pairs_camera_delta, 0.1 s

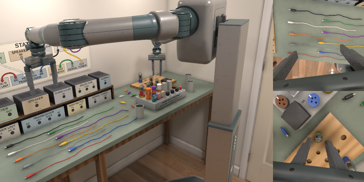R 162 -134 1998, 4 93 37, -99 -2 15, 44. L -452 -15 1241, 3 93 37, 51 -34 79, 128. Base. Camera 1577, -3 -93 -37

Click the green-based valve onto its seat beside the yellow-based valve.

R: position x=+1 y=+3 z=+5 rotation rx=+0.3 ry=-1.2 rz=-0.2 | L: position x=+0 y=+0 z=+0 rotation rx=+0.0 ry=+0.0 rz=-0.1
